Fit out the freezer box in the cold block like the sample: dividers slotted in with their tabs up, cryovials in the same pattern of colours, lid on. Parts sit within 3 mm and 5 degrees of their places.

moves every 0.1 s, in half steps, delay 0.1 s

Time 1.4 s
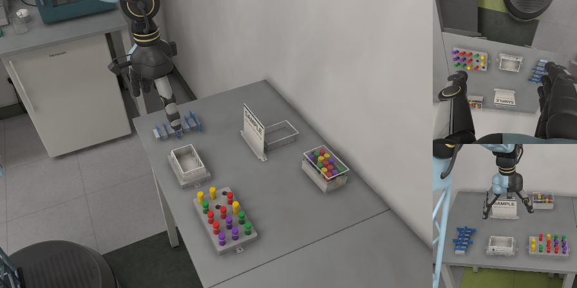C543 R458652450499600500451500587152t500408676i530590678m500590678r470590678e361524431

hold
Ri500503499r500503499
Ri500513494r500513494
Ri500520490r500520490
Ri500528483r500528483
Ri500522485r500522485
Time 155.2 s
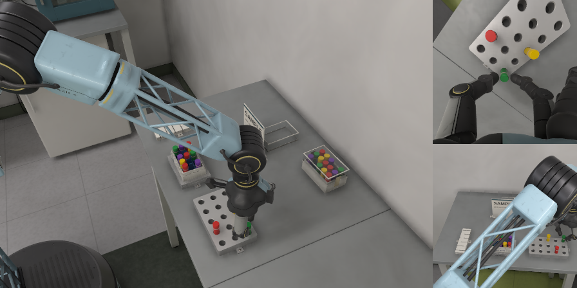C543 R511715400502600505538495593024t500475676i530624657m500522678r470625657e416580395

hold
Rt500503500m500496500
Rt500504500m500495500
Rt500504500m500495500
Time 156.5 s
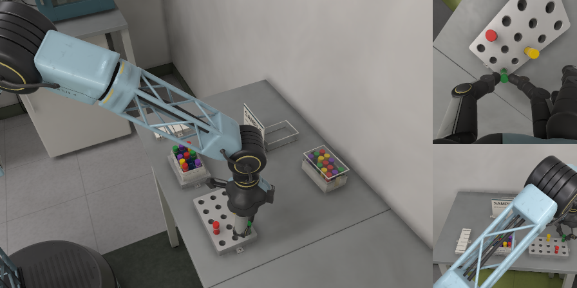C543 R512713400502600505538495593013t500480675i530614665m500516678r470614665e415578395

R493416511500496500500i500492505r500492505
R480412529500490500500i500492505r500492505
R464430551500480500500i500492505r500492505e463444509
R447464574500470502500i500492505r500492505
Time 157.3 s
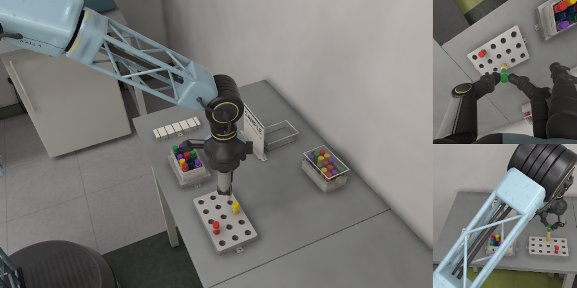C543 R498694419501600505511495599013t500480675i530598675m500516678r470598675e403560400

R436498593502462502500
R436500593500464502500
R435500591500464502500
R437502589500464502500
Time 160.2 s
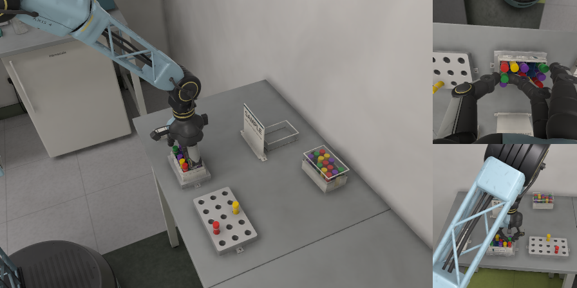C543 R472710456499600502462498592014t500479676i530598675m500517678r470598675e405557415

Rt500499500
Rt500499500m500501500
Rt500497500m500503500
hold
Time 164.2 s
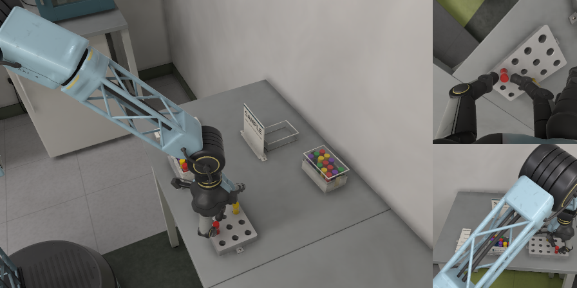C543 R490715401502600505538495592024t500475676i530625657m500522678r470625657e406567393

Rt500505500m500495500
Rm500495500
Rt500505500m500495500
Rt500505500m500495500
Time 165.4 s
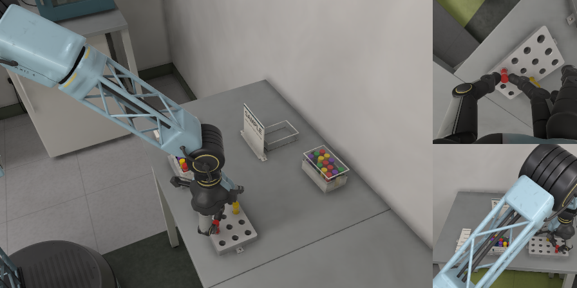C543 R490713401502600505538495592013t500480675i530614665m500516678r470615665e404565393

R494416517500494500500i500492505r500495504
R489418536500488500500i500492505r500498501
R478444563500480500500i500492505
R471474588500472502500i500492504r500501499
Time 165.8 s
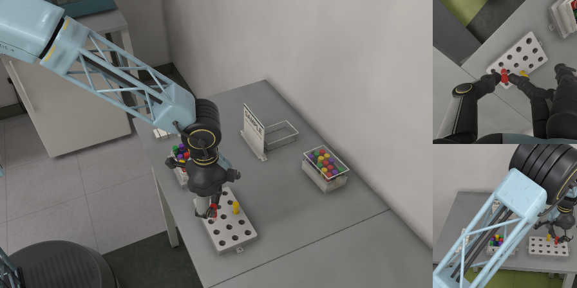C543 R489697405502600505534495594013t500480675i530605671m500516678r470607671e397556396

R467496601500468502500
R465498601500468500500
R463500600500468500500i500497501
R465500601500468500500e499490524
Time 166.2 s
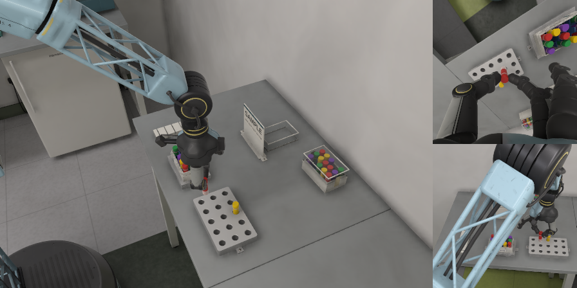C543 R482693424501600505513495599013t500480675i530597675m500516678r470603673e395551403

R467500601500468502500e501492524
R465498599502468502500
R465498601502468500500
R465500599500468500500
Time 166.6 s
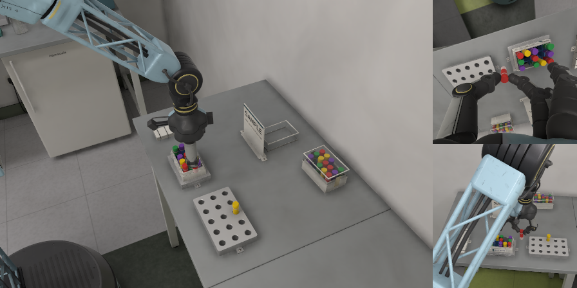C543 R475693445499600505490495599013t500480675i530595676m500516678r470603673e395548409

R466502597500468500500
R469504589502470502500
R477510568502478502500
R483516543500488500500
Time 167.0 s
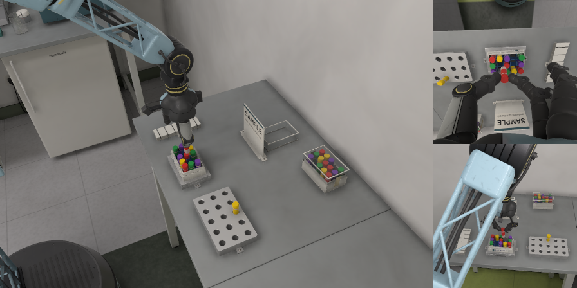C543 R468694465498600505467495594013t500480675i530595676m500516678r470603673e396548417

R492512519500494500500
hold
hold
hold
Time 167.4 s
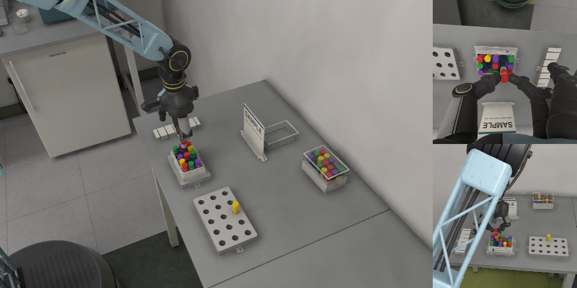C543 R466696471498600505462495592013t500480675i530595676m500516678r470603673e398549420

R498502502
R498510500
R498530498
R500548500
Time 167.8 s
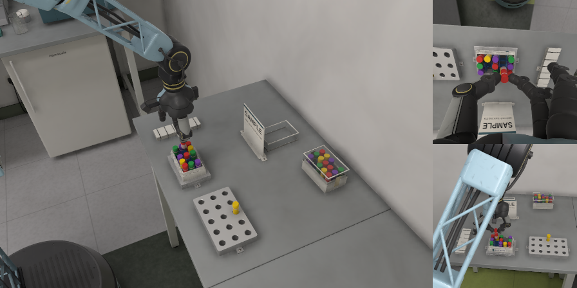C543 R466697471498600505462495592013t500480675i530595676m500516678r470603673e398549419

R500552502
R500546500
R498526498
R498510500
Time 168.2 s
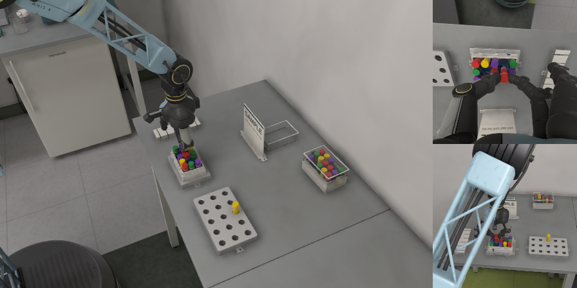C543 R466707471497600505462495592013t500480675i530595676m500516678r470603673e403554421

R500500500
hold
Rt500506498m500491497r500504498
Rt500502499m500497499r500501499
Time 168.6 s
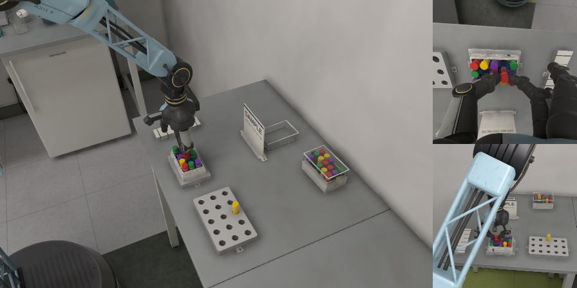C543 R466708471498600505462495592013t500480675i530595676m500516678r470603673e404555421

Rt500499500m500501500r500499500
Rr500499501
Rt500499500r500496502
Rt500498500m500500499
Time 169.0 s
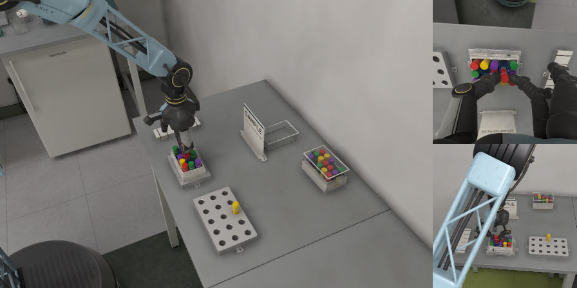C543 R466708471498600505462495592016t500479676i530595676m500518678r470603673e404555421

Rt500496500i500504498m500503500r500501500
Rt500494500i500512494m500506500r500509495
Rt500493500i500520489r500516489
Rt500494500i500520488m500503500r500511492
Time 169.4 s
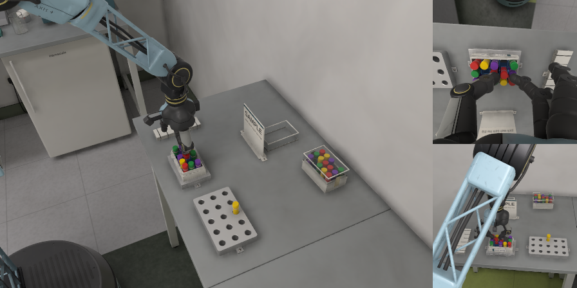C543 R466708471498600505462495592021t500476675i530599674m500521678r470604673e404555421

Ri500516489r500513490
Rt500497501i500510492r500513490
Ri500506495r500511491
Ri500504497r500505496
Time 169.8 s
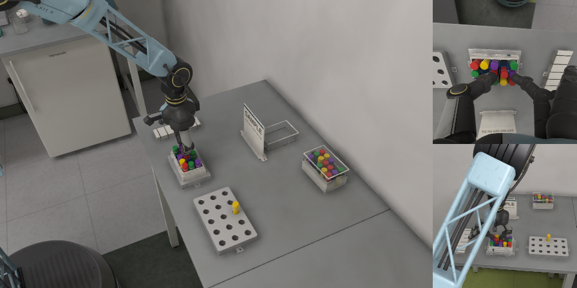C543 R466708471498600505462495592029t500471675i530621661m500524678r470618663e404555421

Rt500500501r500505496
Rt500501500
hold
Rt500501500
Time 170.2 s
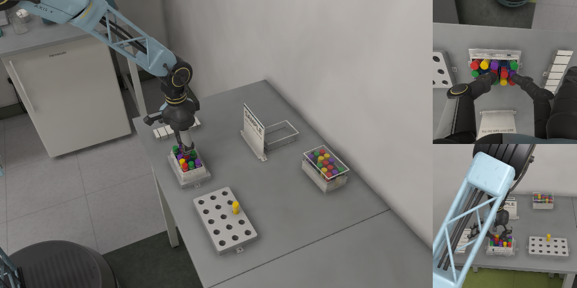C543 R466708471498600505462495592029t500471676i530623658m500524678r470623659e404554421

R500492500t500501500i500502498
R500474500t500501500
R507462489500506500500t500503500m500499500
R524468467500514500500t500503499i500501499m500496499r500501499
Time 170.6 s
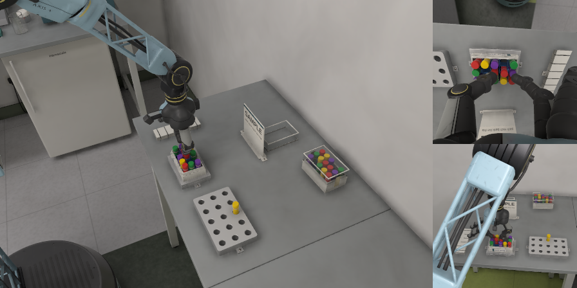C543 R466706471498600505462495592028t500472676i530623658m500524678r470623659e403553421

R543480442500524500500t500501500i500502498m500499500r500502498
R558494420500532502500t500502500
R565498409500538500500t500501500i500503497r500503497
R566500407500540500500
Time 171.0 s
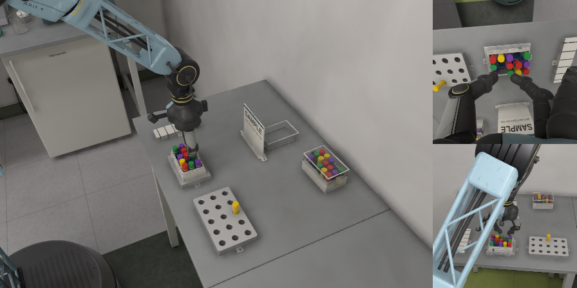C543 R475701458498600505480495598024t500475676i530622659m500522678r470622659e402554414

R566500407500540500500e513524464
R566502407500538498500e516526466
R566502405500538498500e516526472
R566500407498540498500e517530476
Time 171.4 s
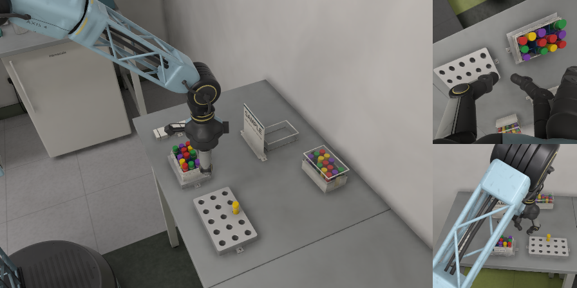C543 R487701440500600506505494600024t500475676i530622659m500522678r470622659e404558409

R565504411498538500500e519534477
R558518420500534500500
R545530440500526498500
R524542467498514498500
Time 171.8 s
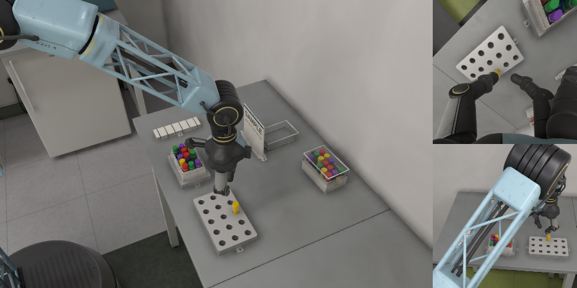C543 R501702422501600506532494595024t500475676i530622659m500522678r470622659e409565404

R507538489
hold
R498504500500500498500
hold
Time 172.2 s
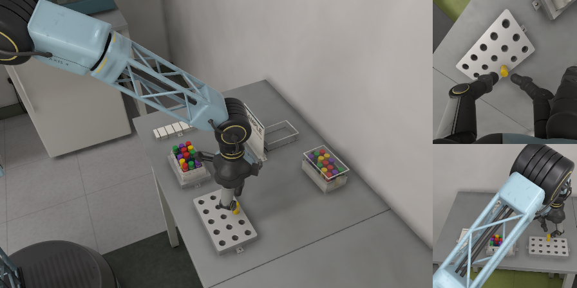C543 R504709417501600505538495592024t500475676i530622659m500522678r470622659e412570403

R500500502
hold
R500502502
R500512500
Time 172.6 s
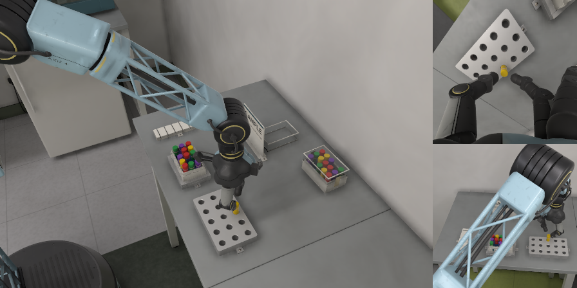C543 R504709417502600505538495592024t500475676i530622659m500522678r470622659e412570403

R500522500
R500528500
R500526500
R500518500
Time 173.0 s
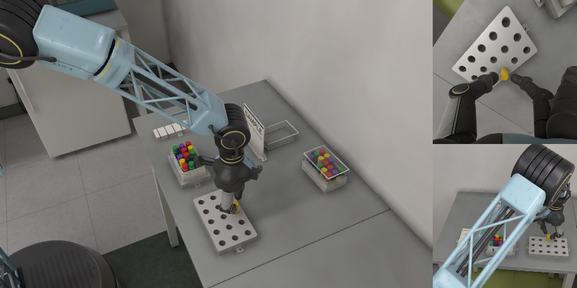C543 R504714417502600505538495592024t500475676i530622659m500522678r470622659e413572403

hold
hold
Rt500501500i500503497m500498500r500502498
Rt500505500m500495500
Rm500495500
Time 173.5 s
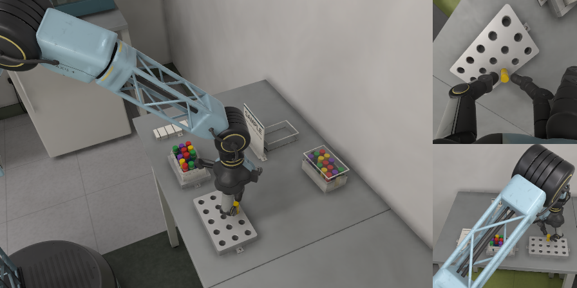C543 R504715417502600505538495592023t500475676i530622660m500522678r470622660e414573403

Rt500505500i500503497m500495500r500503497
Rt500505500m500495500
Rt500501500m500497499
Rt500503499i500502498m500493497r500502498
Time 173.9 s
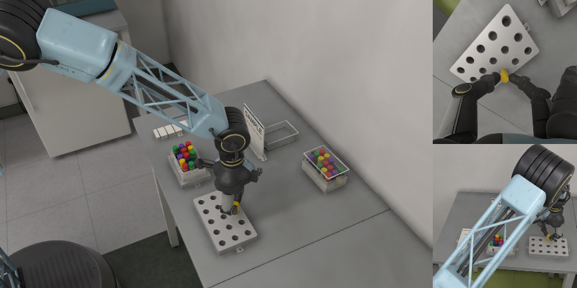C543 R504715417502600505538495592015t500480676i530621660m500518679r470621661e414573403

Rt500506497i500498502m500489495r500498502
Rt500507497i500494505m500488495r500494505
R500488500t500508497i500492506m500488496r500492506
R500472500i500492506r500492506
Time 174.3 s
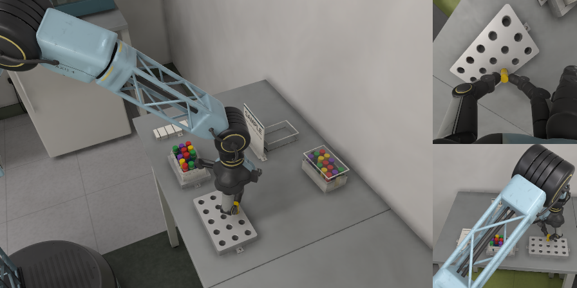C543 R504715417502600505538495592013t500480676i530618663m500516678r470618663e414573403

R500448500i500494504r500494504
R498428502i500494504r500495503
R490414513500494500500i500495503r500496503
R478416529500484500500i500495503r500494503
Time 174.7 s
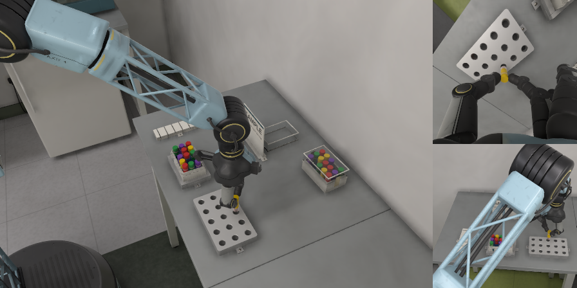C543 R504706417502600505538495592013t500480676i530609669m500516678r470609669e411568403

R462442547500474502500i500495503r500496503
R452474563500468502500i500495503r500498501
R445496570500464502500r500498501
R443498572500464500500r500502498
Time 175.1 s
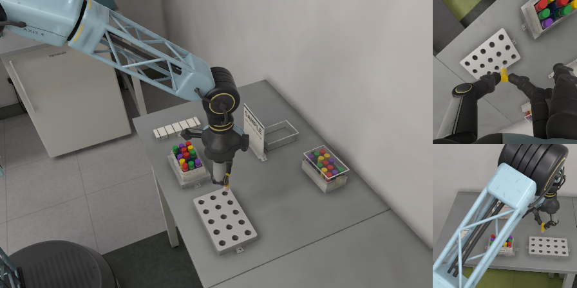C543 R497694426501600505522495597013t500480676i530604673m500516678r470606672e404558406

R443498572500464500500
R445498574500462502500
R445500572500462502500e489484508
R445500572500464500500
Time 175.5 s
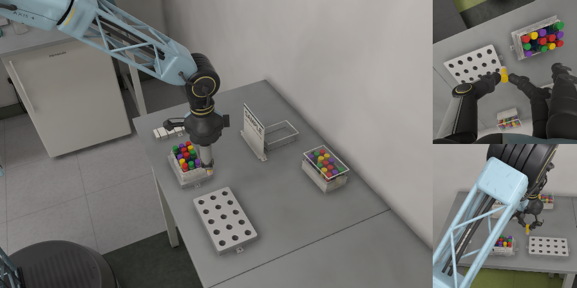C543 R485693441500600505496495600013t500480676i530602674m500516678r470601675e400553410

R444500568500464500500
R446504568502466502500
R461510554502474502500
R474514534500482500500
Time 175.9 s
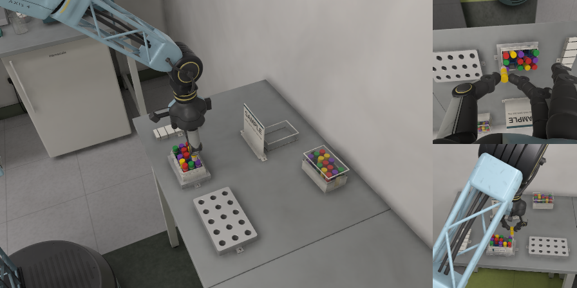C543 R474694456499600505470495595013t500480676i530602674m500516678r470601674e397550412

R486512518500490500500
hold
hold
hold
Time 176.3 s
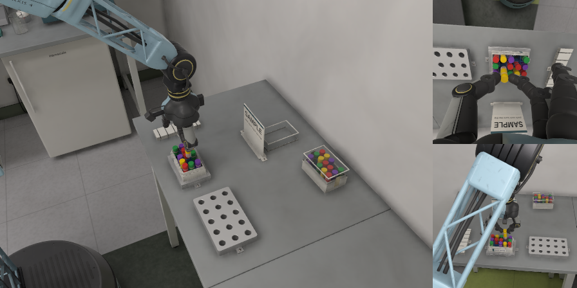C543 R470696461498600505461495592013t500480676i530602674m500516678r470601674e398550414

R500502502498500500500
R500508502496500499500
R498528502496500499500
R498548500
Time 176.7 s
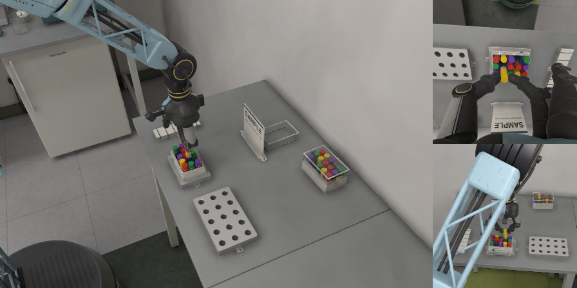C543 R470697461498600503462496592013t500480676i530602674m500516678r470601674e398550415

R500554500
R500548500
R498526500
R498510500
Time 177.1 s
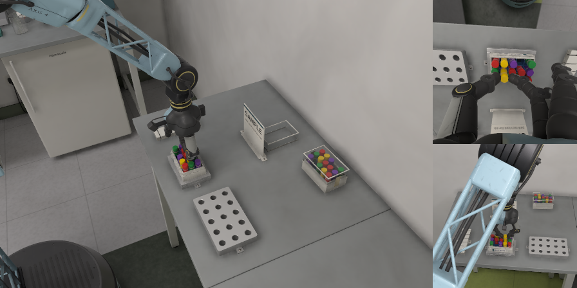C543 R470708461498600502462497592013t500480676i530602674m500516678r470601674e404555417

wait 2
Rt500504499m500494498r500503498
Rt500499500m500499500r500501500
Rm500501500
Rt500499500
